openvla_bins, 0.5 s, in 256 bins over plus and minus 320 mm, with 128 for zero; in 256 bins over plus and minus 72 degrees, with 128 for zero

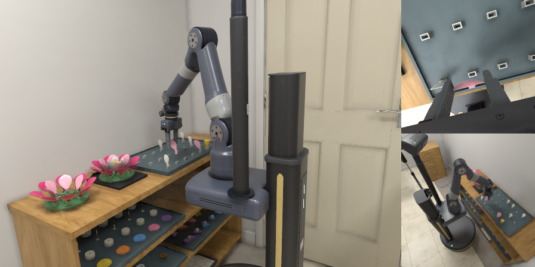R -141 47 1379, 0 97 25, 53 -21 82, 47. Base. Camera 468, -4 -97 -22

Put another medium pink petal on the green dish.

106 115 99 127 91 121 106 128 128 128
